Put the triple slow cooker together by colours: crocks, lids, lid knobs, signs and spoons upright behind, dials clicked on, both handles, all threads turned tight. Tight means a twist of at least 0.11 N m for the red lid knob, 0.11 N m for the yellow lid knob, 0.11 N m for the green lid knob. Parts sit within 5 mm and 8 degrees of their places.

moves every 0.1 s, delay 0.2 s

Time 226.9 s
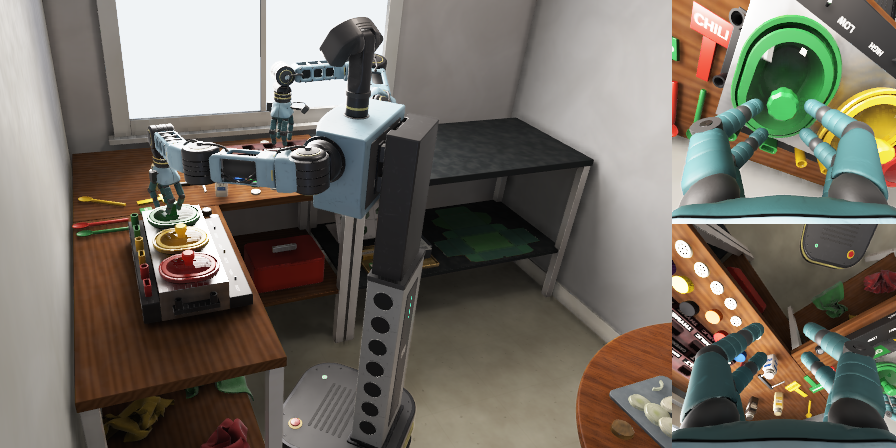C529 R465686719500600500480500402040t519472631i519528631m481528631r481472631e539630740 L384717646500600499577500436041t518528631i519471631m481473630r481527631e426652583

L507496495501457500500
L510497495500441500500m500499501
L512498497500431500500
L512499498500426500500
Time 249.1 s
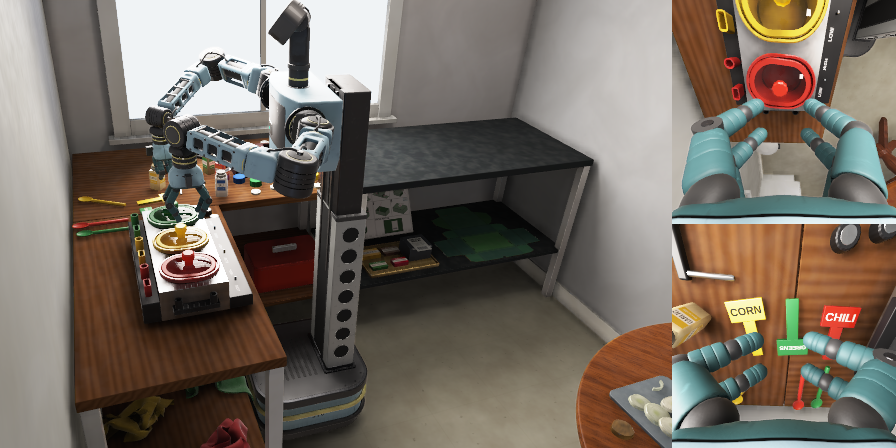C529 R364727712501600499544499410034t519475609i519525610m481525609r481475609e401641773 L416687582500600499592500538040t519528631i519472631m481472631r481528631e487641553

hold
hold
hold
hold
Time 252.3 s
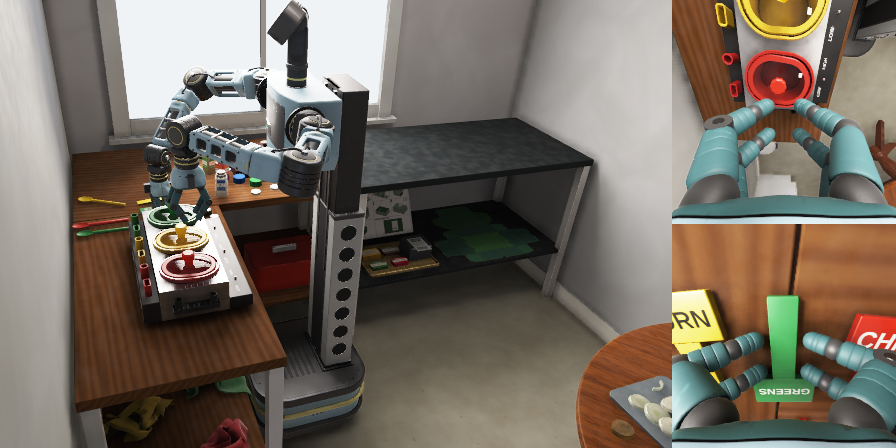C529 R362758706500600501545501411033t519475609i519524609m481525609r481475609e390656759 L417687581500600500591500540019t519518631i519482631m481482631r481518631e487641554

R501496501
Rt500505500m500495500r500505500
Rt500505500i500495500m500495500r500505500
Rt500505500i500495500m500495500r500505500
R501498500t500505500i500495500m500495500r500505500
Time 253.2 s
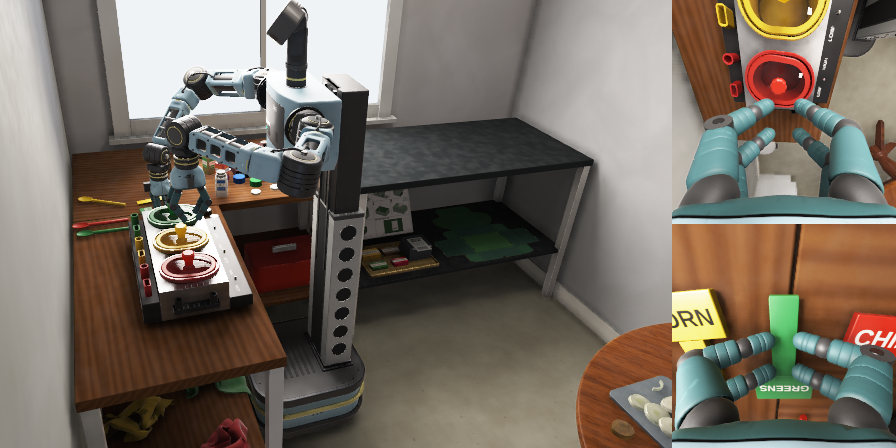C529 R362757706500600501545500411013t519485609i519515609m481515609r481485609e391655760 L417687581500600500591500540019t519518631i519482631m481482631r481518631e487642554

Ri500496497m500497497r500503497
Ri500496498
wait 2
R501493501 L498496507501496498500
R501485501 L494493513502491496500
R501473501499499501500 L488489522504483493500
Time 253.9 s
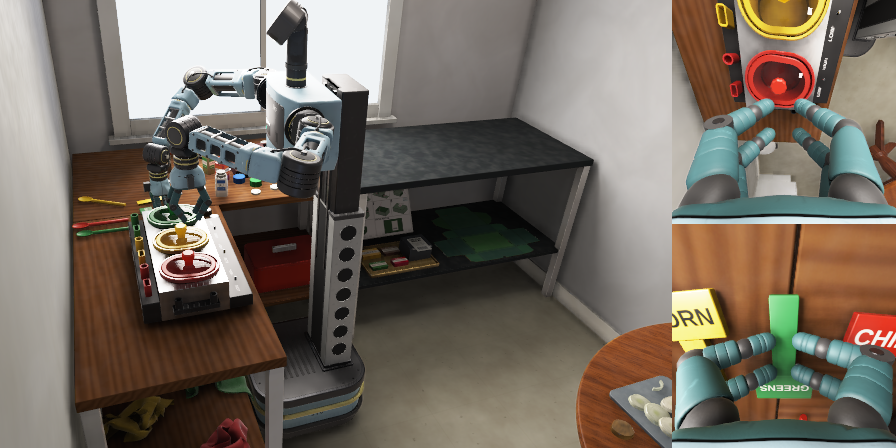C529 R362757706500600501545500411013t519485608i519515608m481515608r481485609e391655760 L417687581500600500591500541019t519518631i519482631m481482631r481518631e487642554

R501463501499498501500 L485486529506476489500
R501452501498494503500 L482484534509469486500
R501443501497489505500 L481483536512463485500
R501436501496483508500e519475528 L481483535515459486500e474498510
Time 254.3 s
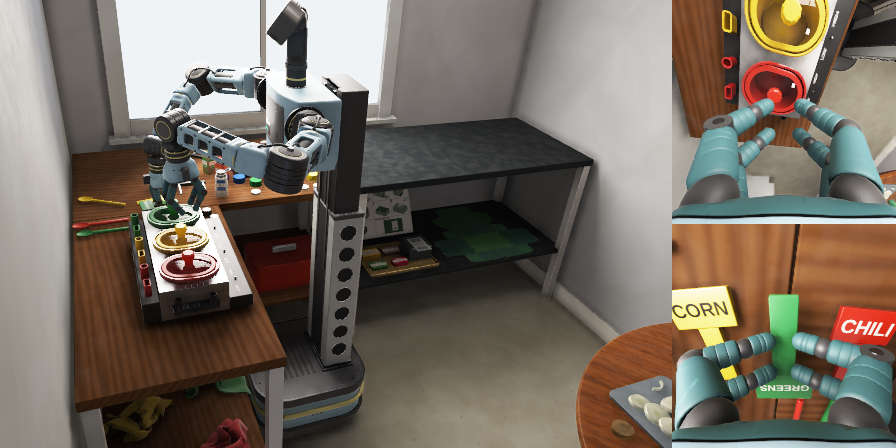C529 R362746707499600499547500412013t519485608i519515608m481515608r481485609e393650765 L412683589510599508579487561019t519518631i519482631m481482631r481518631e476640556

R502431500494479509500 L483483534517458487500e479498509
R503429500492475510500 L484483532519457489500e491500504
R503429498491473511500 L484484532521457491500e497502501
R504430493489471511500 L484484532522457493500e506503497
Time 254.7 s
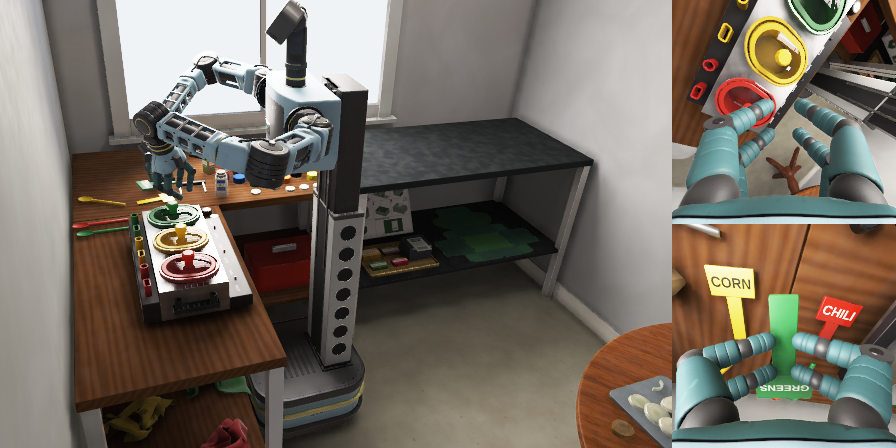C529 R362725707491599492565500424013t519485608i519515608m481515608r481485609e399643775 L405677601516594532541465584020t519518631i519482631m481482631r481518631e468639559

R507433485488469511500 L484484533523457496500
R510440474486468510500 L483483536523458499500
R513448462485467509500 L482483538522460501500
R516460451484467507500 L483488539518467502500
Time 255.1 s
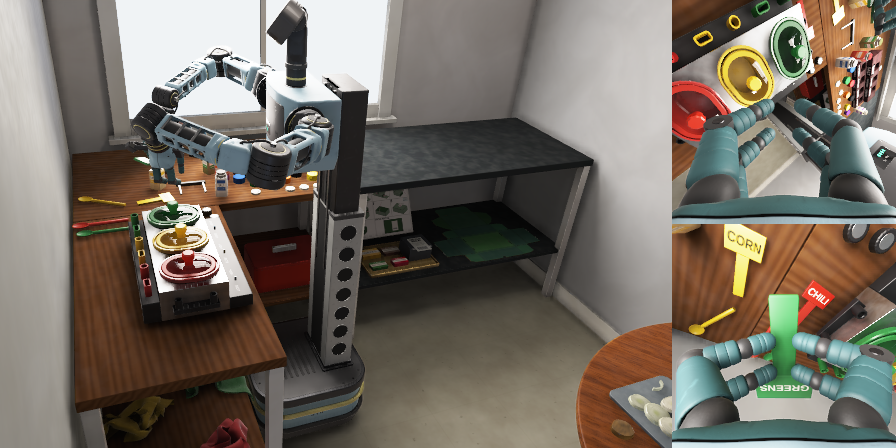C529 R364703702485595474586500449013t519485608i519515608m481515608r481485609e407640784 L398672612499582557498443582020t519518631i519482631m481482631r481518631e471640558

R517471443483467506500 L484495537513476503500
R519483437482468504500e480493481 L488502531508486502500
R519491435482469503500 L492507522
R520497433483470501500 L497506513
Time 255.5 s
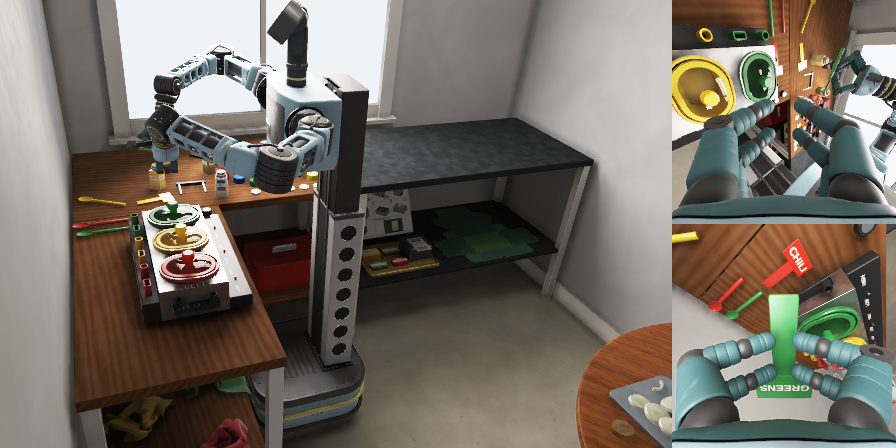C529 R370693685492588454599500483013t519485608i519515608m481515608r481485609e405639781 L392669624478572566476431568020t519518631i519482631m481482631r481518631e473641557

R520499433483472501500
R520500435485475500500
R519500439487478499500 L502500501500500501500
R517500446489482498500
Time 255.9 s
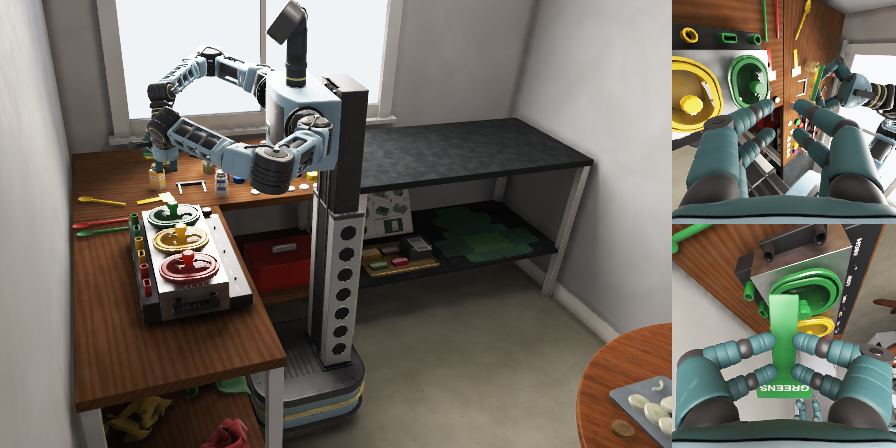C529 R376692667507580440599500512013t519485608i519515608m481515608r481485609e398638773 L390671627476571566475429566020t519518631i519482631m481482631r481518631e472642557

R515500454491486498500
R512500465494491498500
R509500475496495499500
R506500486
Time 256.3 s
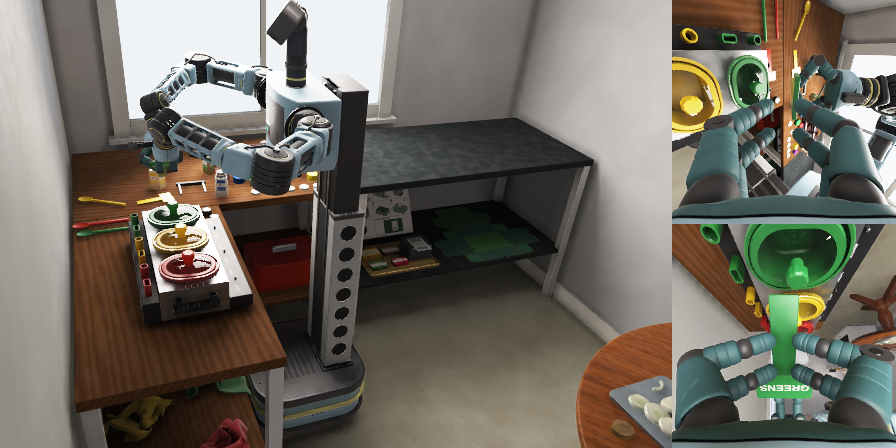C529 R383692648523572435595500532013t519485608i519515608m481515608r481485609e389642758 L390671627476571566475429566020t519518631i519482631m481482631r481518631e472642557

R503500493498499500500
hold
hold
hold
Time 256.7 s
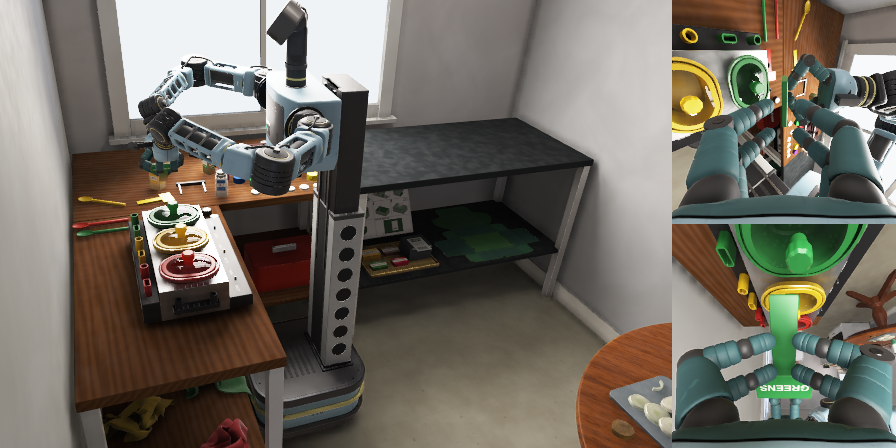C529 R384692645524571434594500534013t519485608i519515608m481515608r481485609e388643755 L390671627476571566475429566020t519518631i519482631m481482631r481518631e472642557

L499505505
L497510511499500499500
L495515517
L495518519
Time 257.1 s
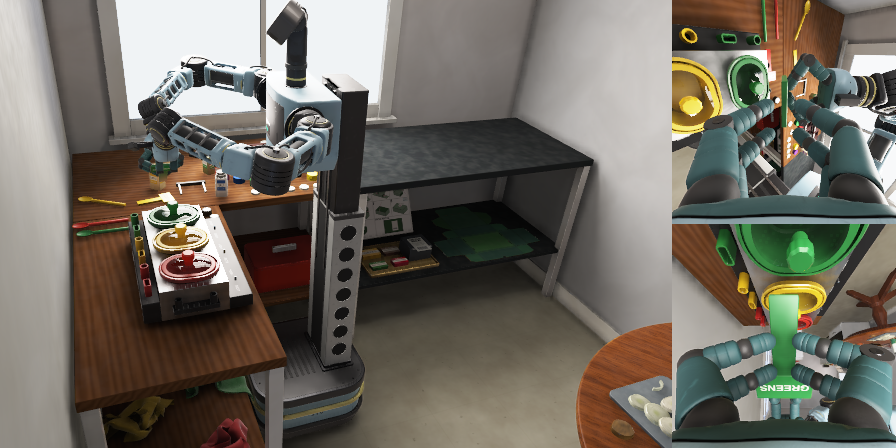C529 R384692645525571434594500534013t519485608i519515608m481515608r481485609e388643755 L390672628476571566475429566020t519518631i519482631m481482631r481518631e471642557

L495517518
L497515515
R502499501 L499509510
hold
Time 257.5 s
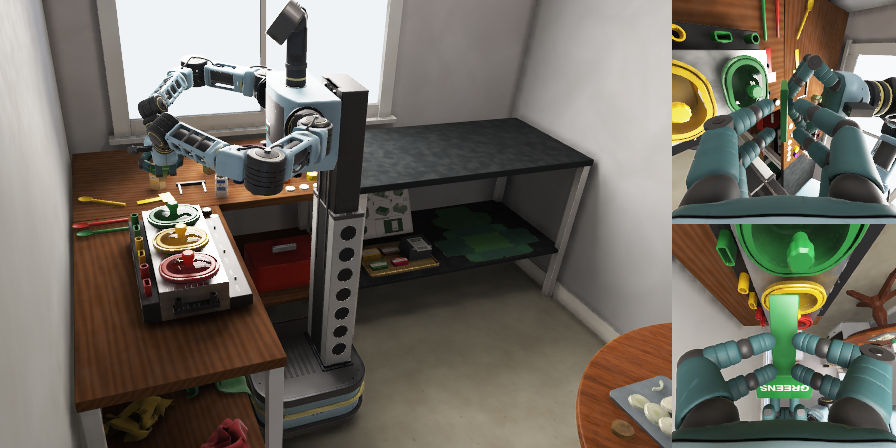C529 R384692645525571434594500534013t519485608i519515608m481515608r481485609e388643755 L388678634476572566474430567020t519518631i519482631m481482631r481518631e467644559

L501501502
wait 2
Lt500495500i500505500m500504500r500495500
hold
Lt500495500r500495500
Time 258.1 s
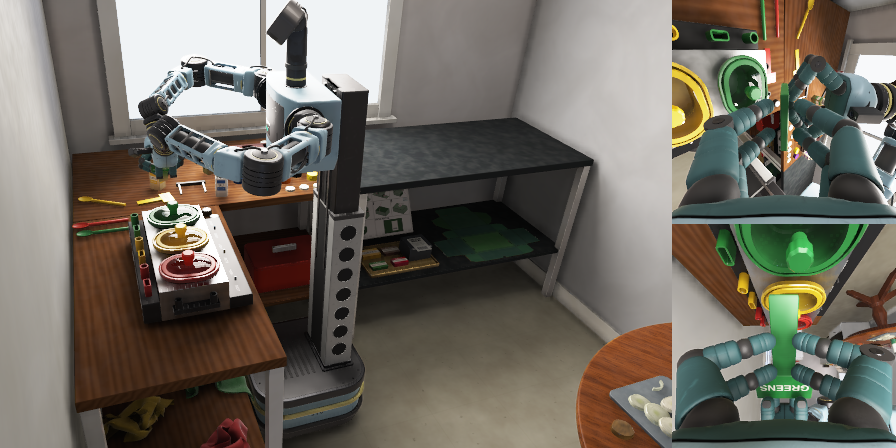C529 R384692645524571434594500534013t519485608i519515608m481515608r481485609e388643755 L387679635476572566475430567019t519518631i519482631m481482631r481518631e466644559

Rt500503498m500497499r500503499 Lt500495500i500505500m500504500r500495500
Lt500495500i500505500m500504500r500495500
Lt500495500r500495500
Lt500499500i500500501m500504500r500495500
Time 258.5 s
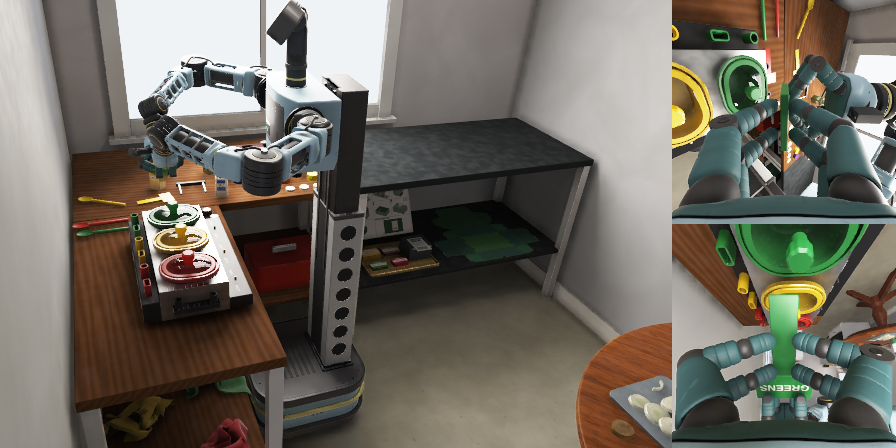C529 R384692645525571434594500534013t519485608i519515608m481515608r481485609e388643755 L387679635476571566475430567009t519512631i519487631m481486631r481513631e466644559

Lt500498499i500502499m500501500r500498499
Lt500489495i500517492m500515493r500485493
Lt500480489i500530482m500528484r500473483
Lt500475485i500537474m500536475r500465475
Lm500534476
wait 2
Rt500501499i500498499m500498499r500501499
Rt500499500i500499500m500500501r500501500
Rt500498500i500502500m500502500r500498500
Rt500496500i500505500m500505500r500495500
Rt500491500i500510500m500510500r500489500
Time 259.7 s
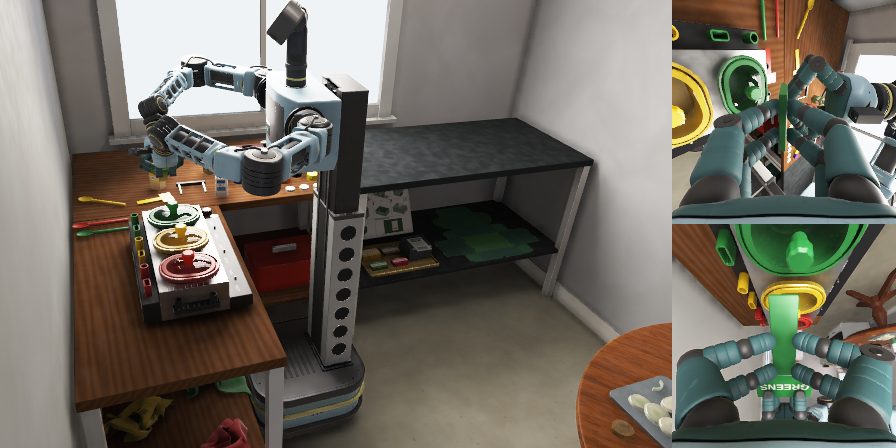C529 R384692645525571434594500534014t519485608i519515609m481515609r481485609e388643755 L387679635476572566475430567001t519508630i519490631m481490630r481508630e466644559

Rt500492501i500509501r500491500
Rt500494501
hold
hold
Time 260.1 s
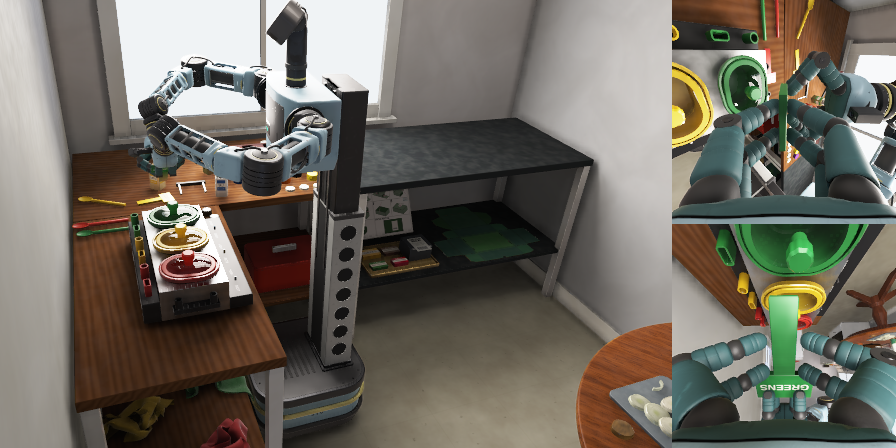C529 R384692645525571434594500534031t519476609i519524609m481524609r481476609e388643755 L387679635476572566475430567001t519508630i519490631m481490630r481508630e466644559

hold
R500497503
R499492507
R497486513
R495480519
R495478521
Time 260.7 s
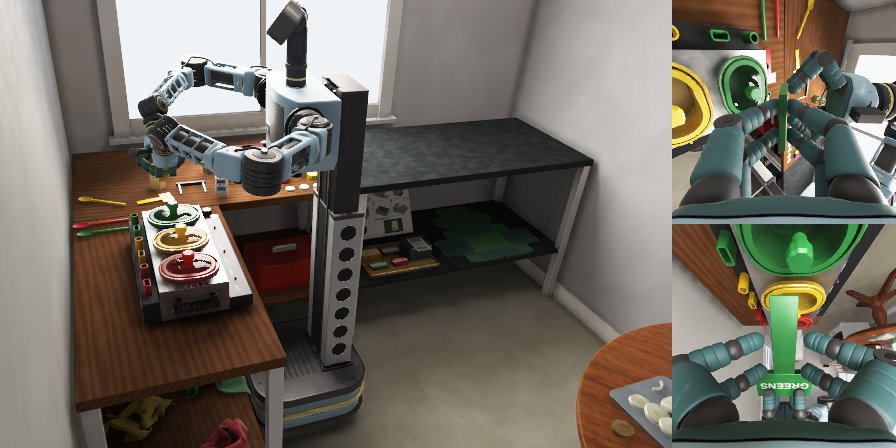C529 R384691645525571434594500534033t519475609i519525610m481525609r481475609e389643756 L387679635476571566475430567001t519508630i519490631m481490630r481508630e466644559

R495480519
R497486514
R499492507
hold
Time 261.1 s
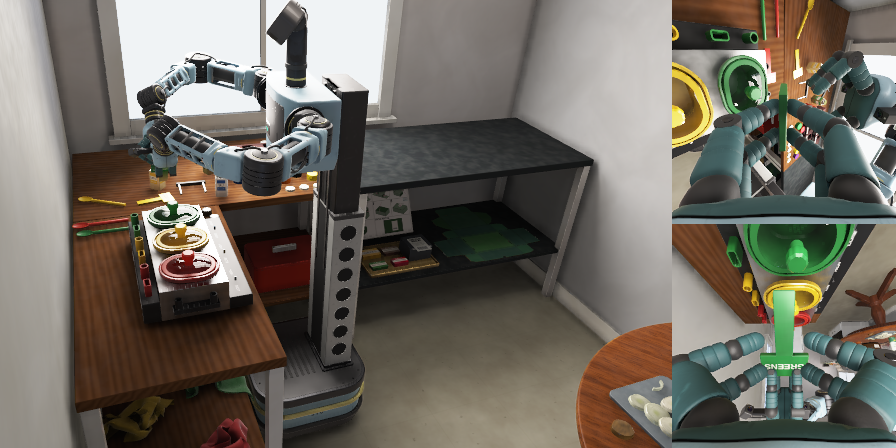C529 R381685651524571433594500534033t519475609i519525610m481525609r481475609e391641761 L387679635476571566475430567001t519508630i519490631m481490630r481508630e466644559

hold
hold
hold
Lt500478486
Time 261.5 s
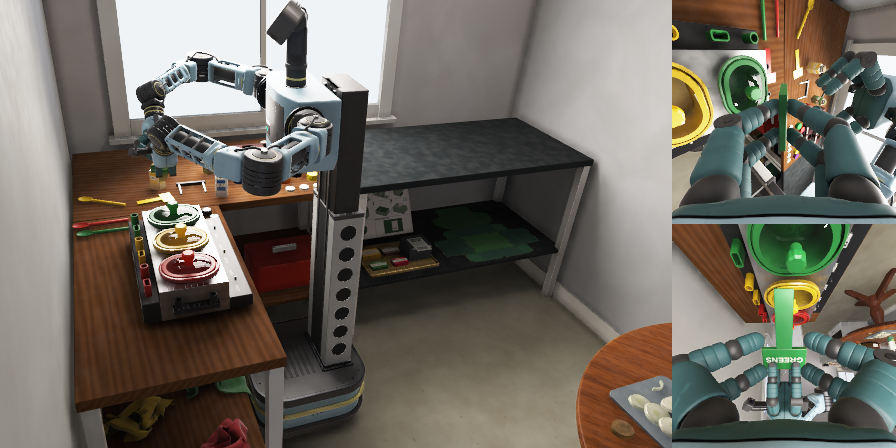C529 R381683653525571434594500534033t519475609i519525610m481525609r481475609e391641763 L387679635476572566475430567001t519508630i519490631m481490630r481508630e466644559

R500500504501500500500 L499500500498502500500
R499500510502500501500 L495501500497506499500
R497500520505500502500 L490502500493513499500
R496501531508500503500e509492514 L486503501490520498500
R494502542513500504500 L483504501486528499500
R493502552518499505500 L481504502483534500500
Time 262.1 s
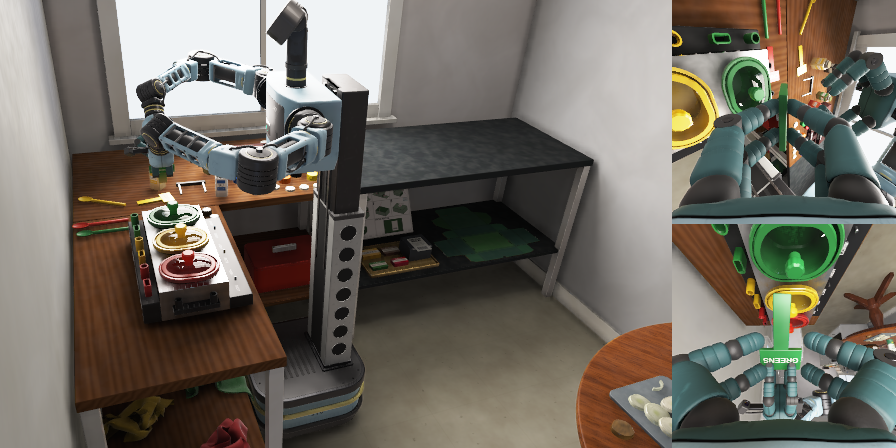C529 R380683658523574437594500534033t519475609i519525610m481525609r481475609e393640765 L385680634485576564482435573001t519508630i519490631m481490630r481508630e460644563

R492502559523499507500 L481504502480538502500
R491502564527500508500 L481504502479540504500
R491502565529500509500 L482504502479541506500e461484553
R490502566530500509500 L483504502480542508500e468484552
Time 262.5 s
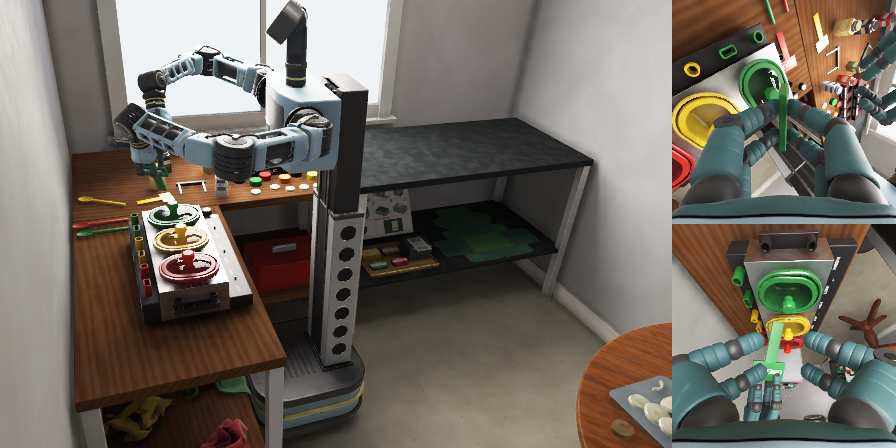C529 R376684676517587454594500535033t519475609i519525610m481525609r481475609e397637772 L379682634508587549514451586001t519508630i519490631m481490630r481508630e444641575

R491502563529500509500 L484504501481542511500
R491502560526500508500e509492508 L484504501482542513500t500478488i500536474m500534476
R492502554522500507500 L484504500484542515500
R494502547518500505500 L482505500486541517500
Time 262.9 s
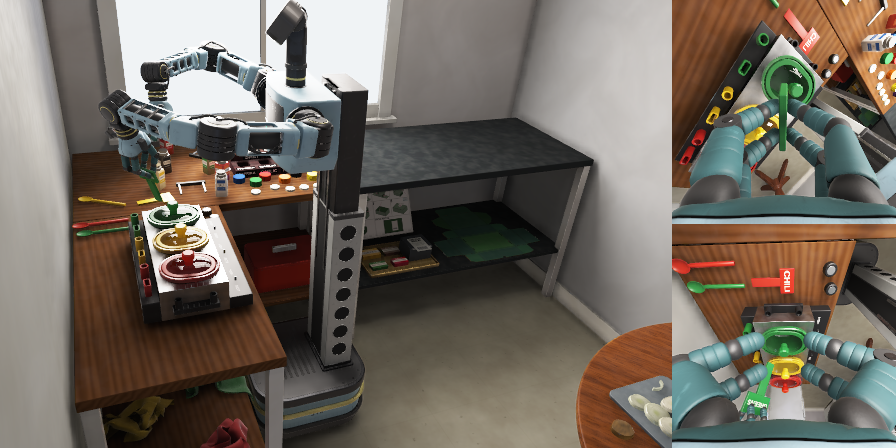C529 R372685694508597478594500535033t519475609i519525610m481525609r481475609e400635775 L374683634516595526551469580001t519508630i519490631m481490630r481508630e436637587

R496502538513499504500 L482508499489538517500
R497501528509500502500 L482513499491532515500
R498500518506500501500 L486516499494524511500
L490517499
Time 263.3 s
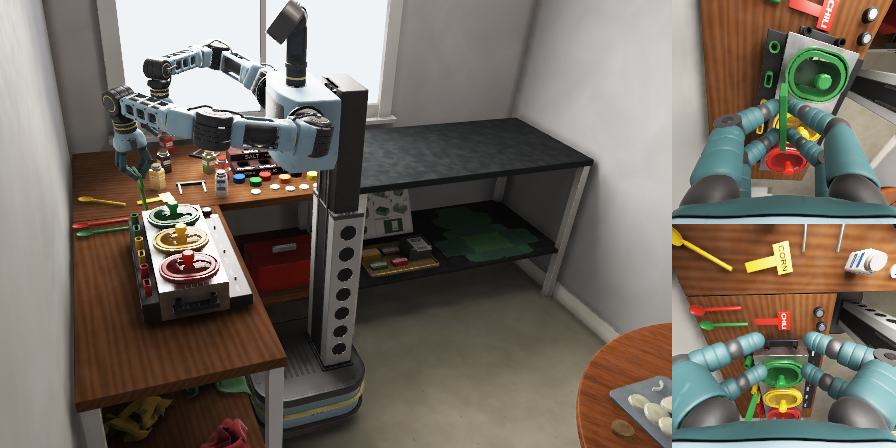C529 R368686710501600496594500535033t519475609i519525610m481525609r481475609e404634779 L367686634507600505585492552001t519508630i519491631m481490630r481508630e432634595

L495514498
hold
L501503499
hold
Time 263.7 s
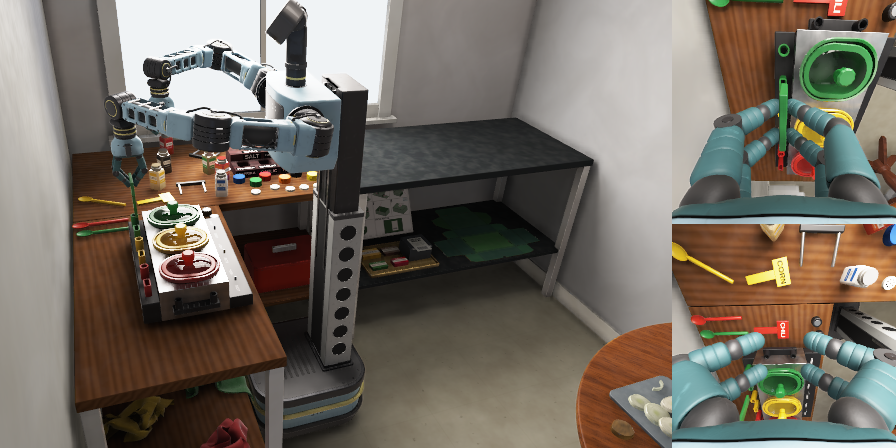C529 R367687713501600500594499535033t519475609i519525610m481525609r481475609e405635780 L364691633500600500593500538001t519508630i519491631m481490630r481508630e431636596

hold
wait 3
R502499498
L502499498
R502499498
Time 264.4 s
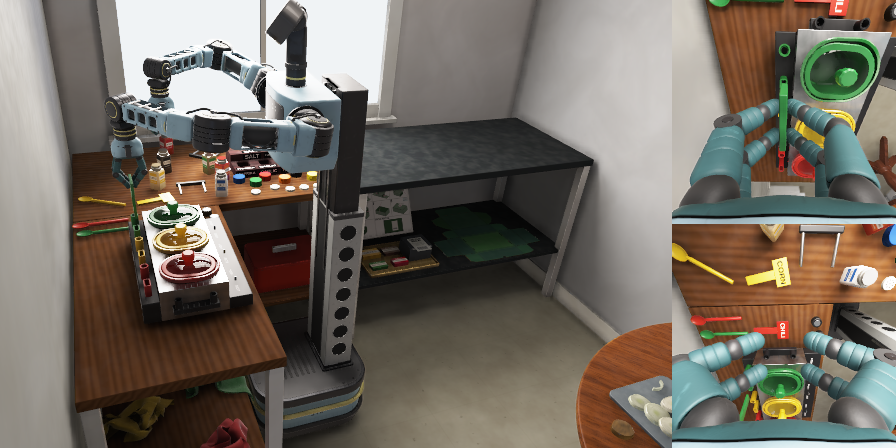C529 R368687713501600500594499535033t519475609i519525610m481525609r481475609e405634780 L364691633500600500593500538001t519508630i519491631m481490630r481508630e431636596

hold
hold
hold
L502505499500500501500
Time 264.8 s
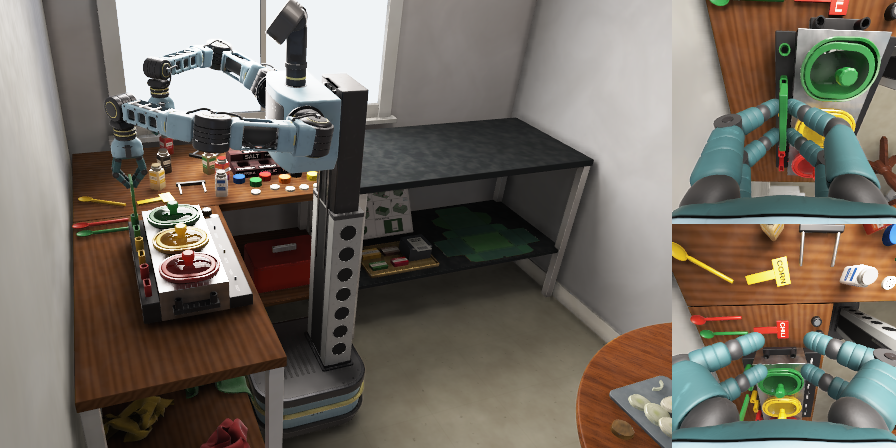C529 R368686713501600500594499535033t519475609i519525610m481525609r481475609e404634780 L364691633500600500593500538001t519508630i519491631m481490630r481508630e431636596

L502511499501501501500
L502516499
L502517499
L502517499
L502515500500500501500
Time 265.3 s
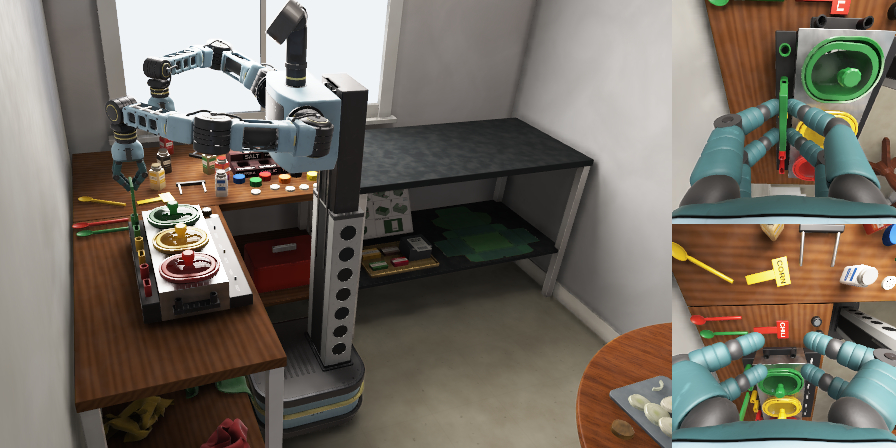C529 R368686713501600500594499535033t519475609i519525610m481525609r481475609e404634780 L364695633499600501593500537001t519508630i519491631m481490630r481508630e432638595

L502513499
L502511499
L502508499
hold
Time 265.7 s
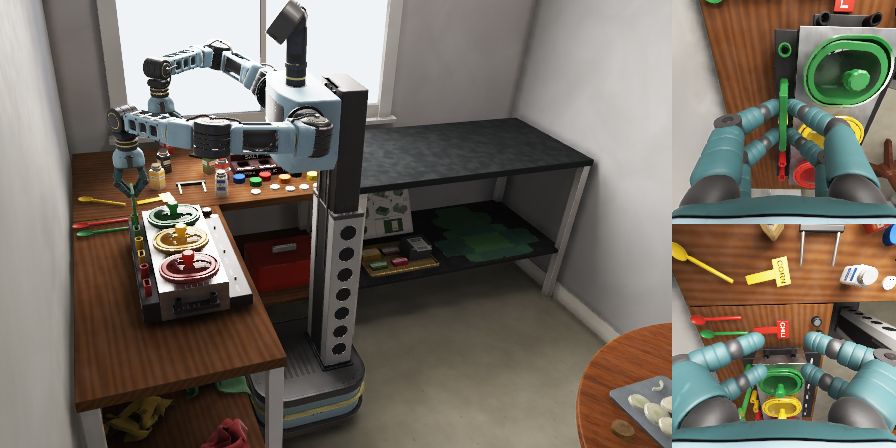C529 R368687713501600500594499535033t519475609i519525610m481525609r481475609e404634780 L364699633499600501593501537001t519508630i519491631m481490630r481508630e432640595

hold
L501499500
hold
hold
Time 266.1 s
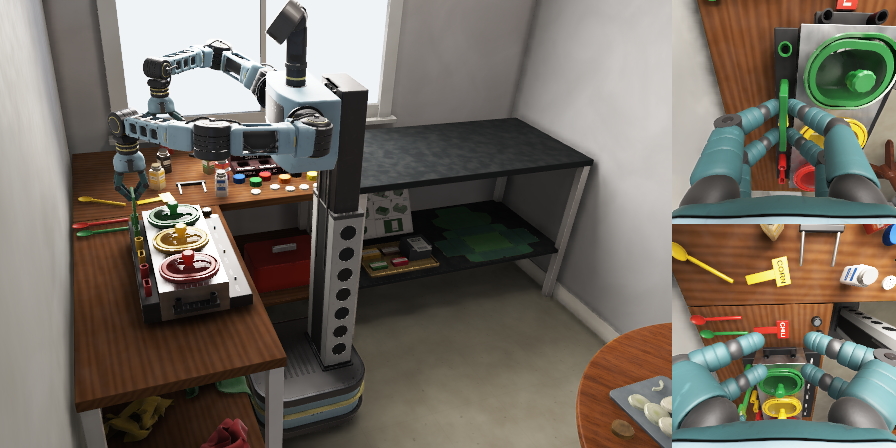C529 R368686713501600500594499535033t519475609i519525610m481525609r481475609e404634780 L364702633499600501593501537001t519508630i519491631m481490630r481508630e432641594

hold
L502505499
L502511499
L502516499
L502517500
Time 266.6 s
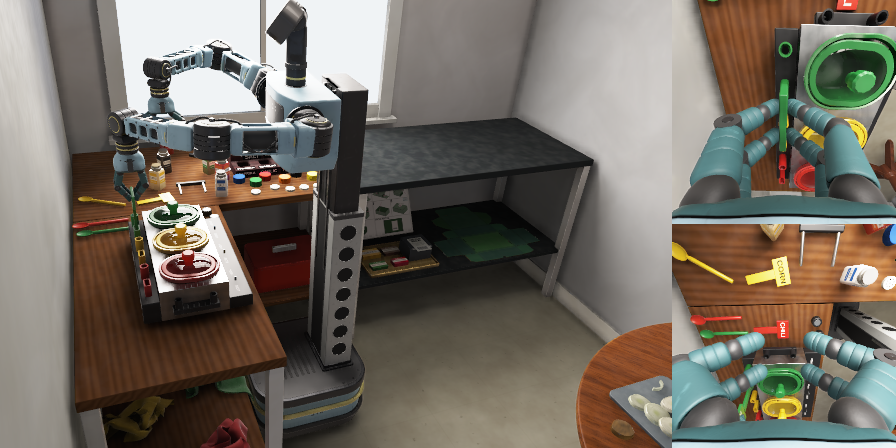C529 R368686713501600500594499535033t519475609i519525610m481525609r481475609e404634780 L364702633499600501593501537001t519508630i519491631m481490630r481508630e431641595

L502515500
L502511500
hold
hold
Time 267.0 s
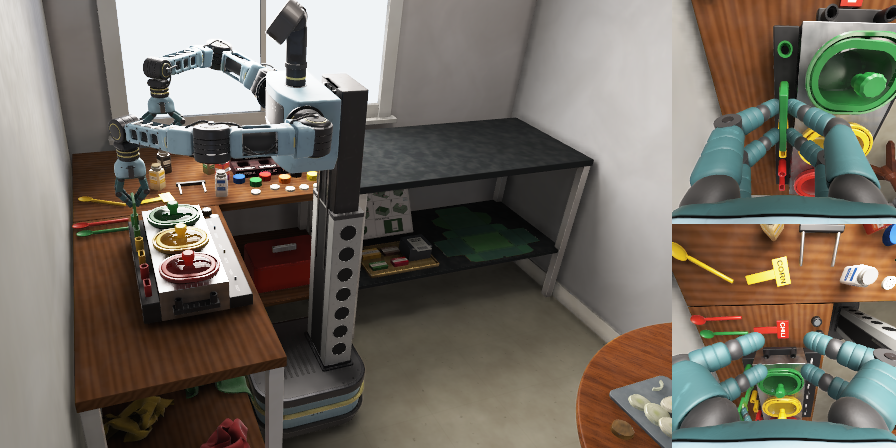C529 R368687713501600500594499535033t519475609i519525610m481525609r481475609e404634780 L364708633499600501593501537001t519508630i519491631m481490630r481508630e431644595

hold
L501500499t499479488m500534475
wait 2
Lt500489495i500520489m500519490r500481490
Lt501500500i500499500m500500501r500499500
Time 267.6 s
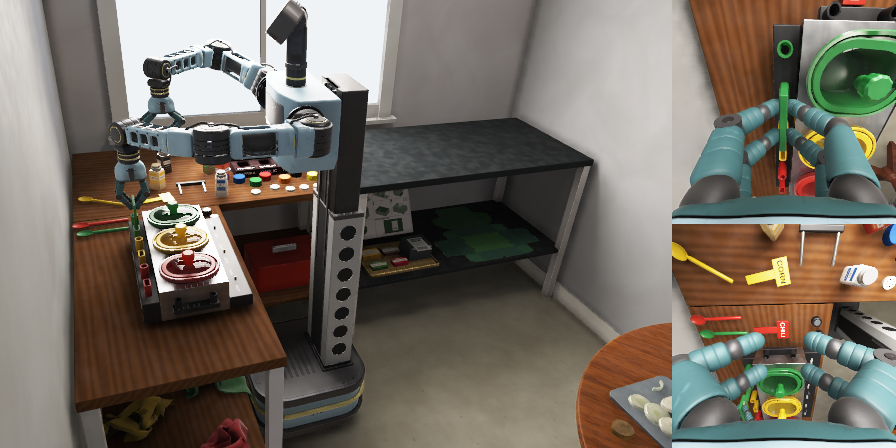C529 R368686713501600500594499535033t519475609i519525610m481525609r481475609e404634780 L364709633499600501593501537002t518509630i519490631m481490630r481508631e431644595

Lt500502500i500498500m500498500r500502500
Lt500504500i500496500m500496500r500504500
Lt500507500i500494500m500493500r500508500
Lt500509500i500493500m500492500r500509500
Lt500506500i500495500m500496500r500507500
Lt500502500r500503500
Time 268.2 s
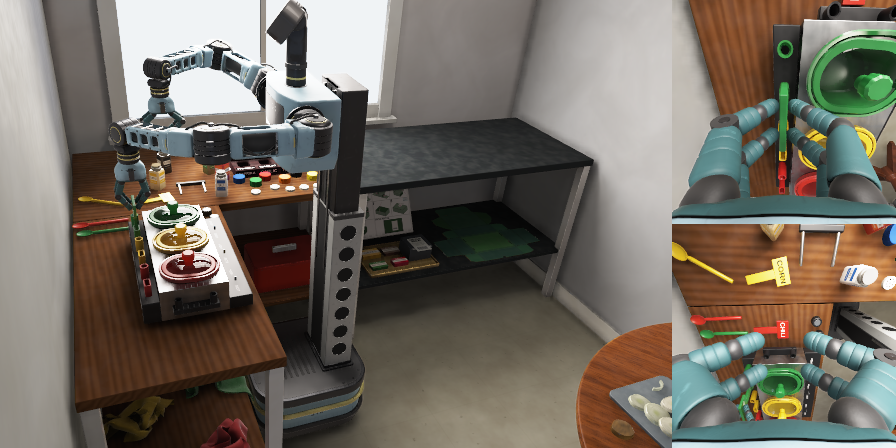C529 R368687713501600500594499535033t519475609i519525610m481525609r481475609e404634780 L364709633499600501593501537010t519513631i519487631m481486631r481512631e431644595

hold
hold
hold
hold
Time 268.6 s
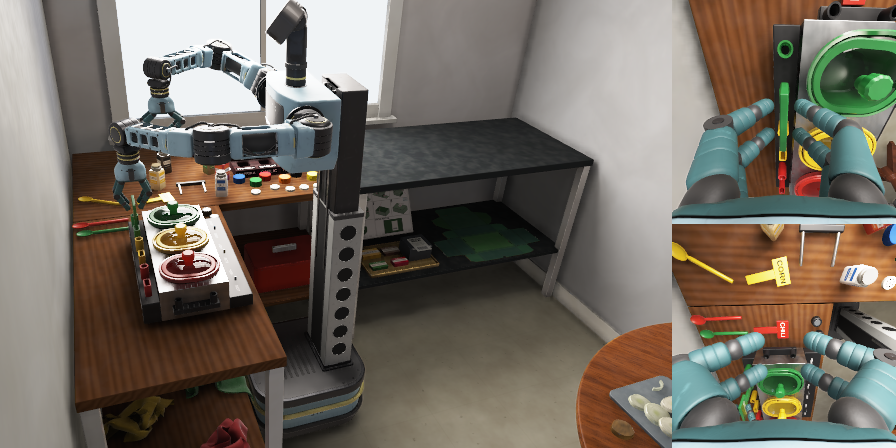C529 R368686713501600500594499535033t519475609i519525610m481525609r481475609e404634780 L364709633499600501593501537020t519518631i519482631m481482631r481518631e431644595

R499506500500503501500 L502492499
R496513502500507501500 L502484499
R492525505500514501500 L503473498
R488534508500522500500 L505466496
R485543510500531500500 L515464486
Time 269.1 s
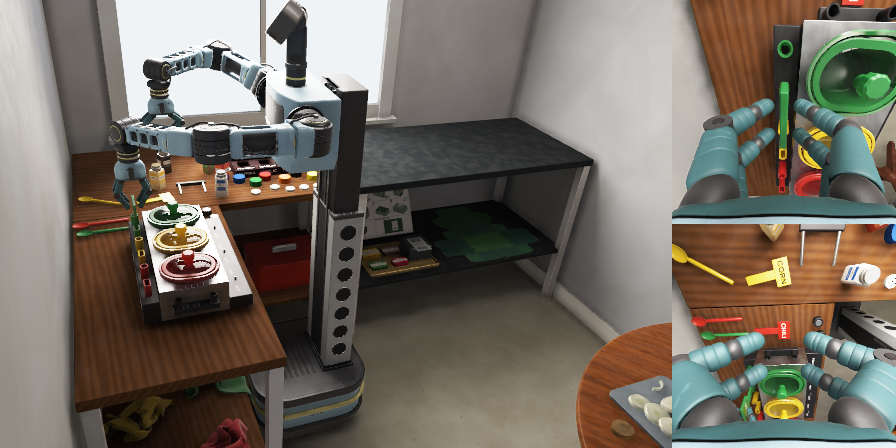C529 R367689713500600500595500531033t519475609i519525610m481525609r481475609e404635780 L364706633499600501593501537020t519518631i519482631m481482631r481518631e431643594

R483548510500538500500 L526468473
R482550510500543501500 L538476461500500499500
R483549509501545501500e492508493 L545483453
R483548510501546501500 L549489449
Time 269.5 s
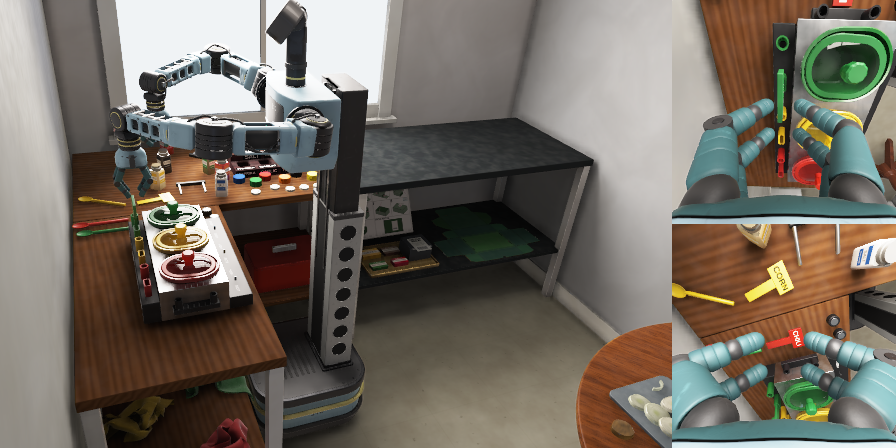C529 R361703716501600500600499497033t519475609i519525610m481525609r481475609e403639779 L368695628498600501593502537020t519518631i519482631m481482631r481518631e437637585

R483548511501546501500 L549491448e543495452
R482549511500545501500 L550492449e548495455
R482548511500542501500 L550491449
R484545510500536501500 L550492449499500498500
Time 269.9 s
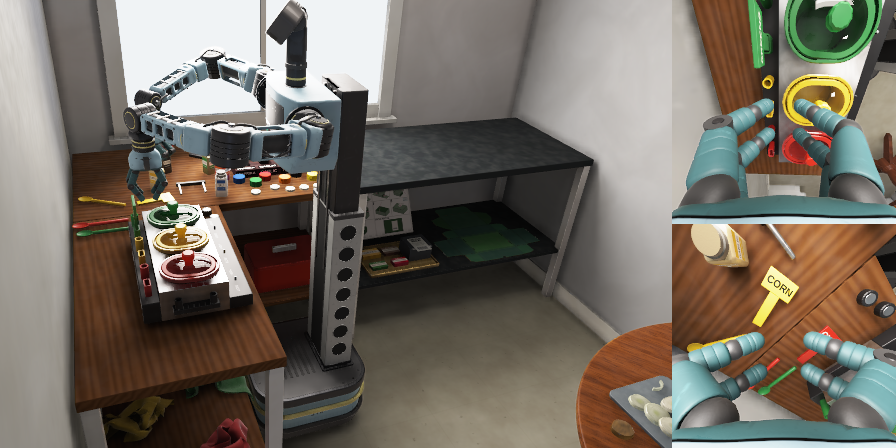C529 R356717719501600500589499454033t519475609i519525610m481525609r481475609e401641777 L382692615498600501593501537020t519518631i519482631m481482631r481518631e448636573

R486540509500529502500 L550492448
R489531507500521502500 L548492450
R492523505500514501500 L545493454
R496513503 L540493460
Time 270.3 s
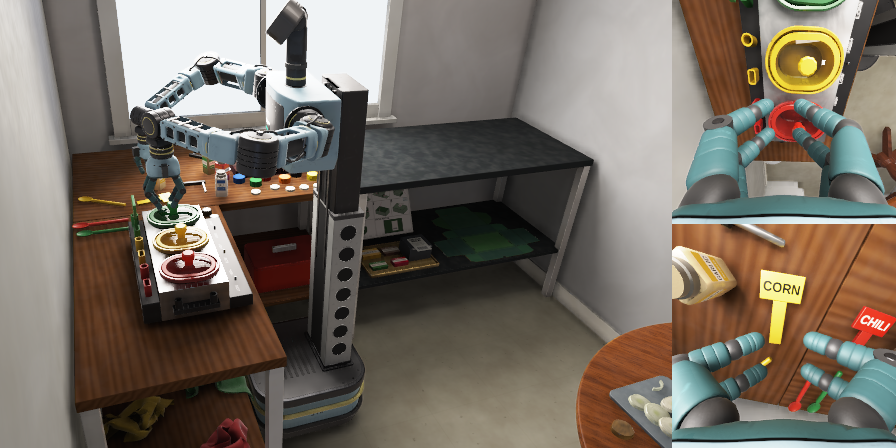C529 R350732722501600500562499421033t519475609i519525610m481525609r481475609e398646773 L398689599499600500593501537020t519518631i519482631m481482631r481518631e465635561

L534495466
L526496473
L519497481
L512498489
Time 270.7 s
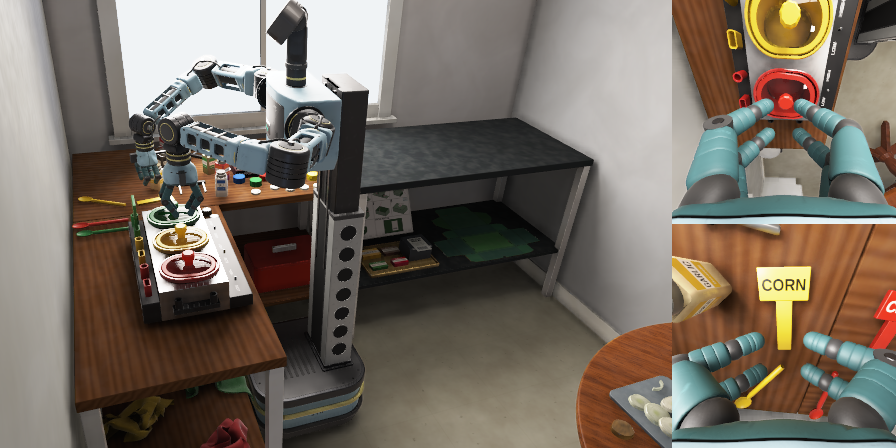C529 R348738723501600500552500414033t519475609i519525610m481525609r481475609e396648771 L413687585499600500593501537020t519518631i519482631m481482631r481518631e485638554

hold
hold
hold
hold
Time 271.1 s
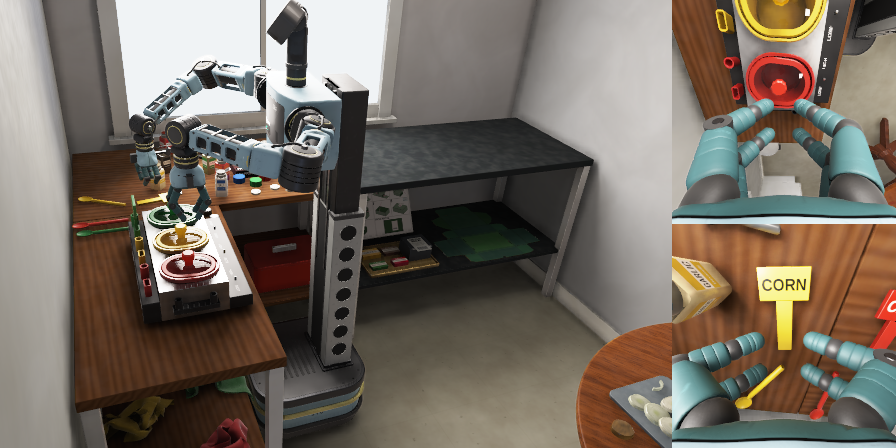C529 R348738723500600500552500414033t519475609i519525610m481525609r481475609e396648771 L417686581500600500593500537020t519518631i519482631m481482631r481518631e488639554

R501499500
hold
hold
R500499501 L501500501
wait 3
R502506500
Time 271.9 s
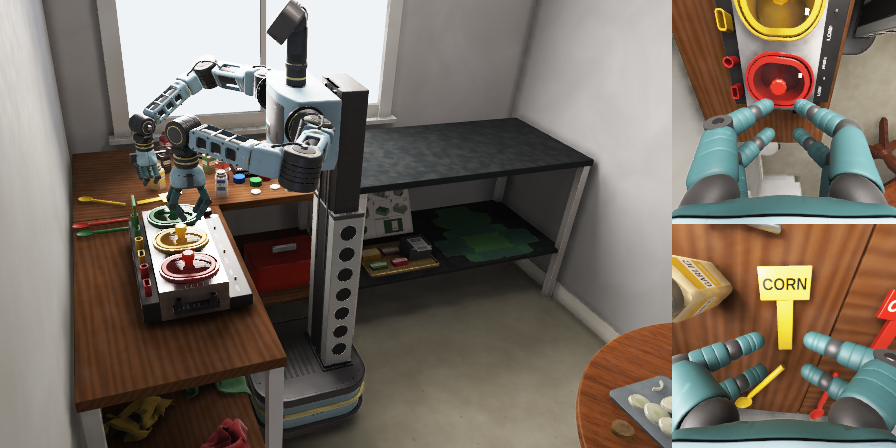C529 R347738723500600500552500414033t519475609i519525610m481525609r481475609e396648771 L417686582500600500593500537020t519518631i519482631m481482631r481518631e488639554

R502514500
R502525500
R502532500
R503536500
R503535500500500501500
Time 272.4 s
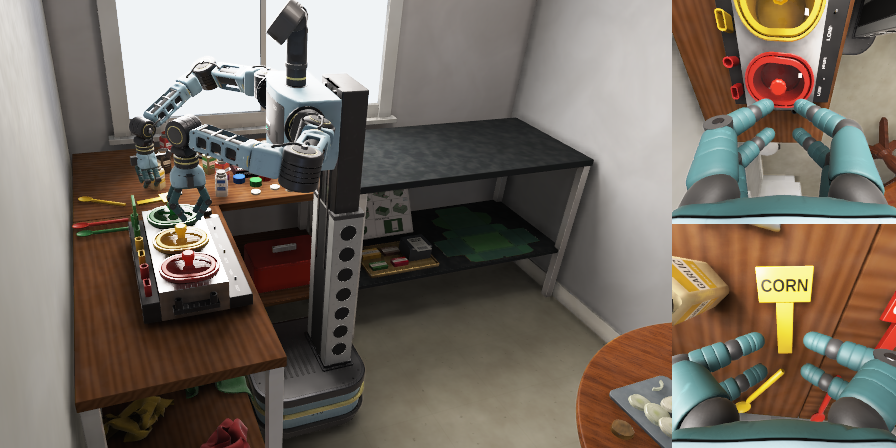C529 R348743723501600500552500414033t519475609i519525610m481525609r481475609e395651769 L417686582500600500593500537020t519518631i519482631m481482631r481518631e488639554

R502530500
R502524500
R501518500
R501513500
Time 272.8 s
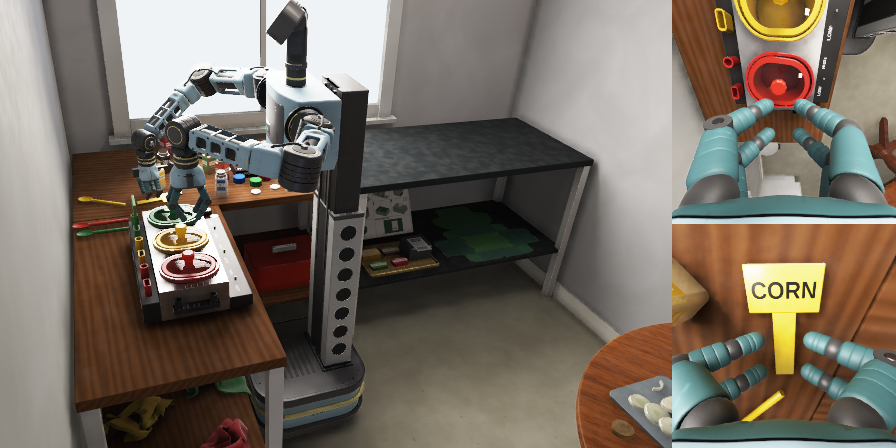C529 R348753723500600500552500415033t519475609i519525610m481525609r481475609e394654766 L416686582500600500593500537020t519518631i519482631m481482631r481518631e488639554

R501508500
hold
hold
Rm500501501r500500501
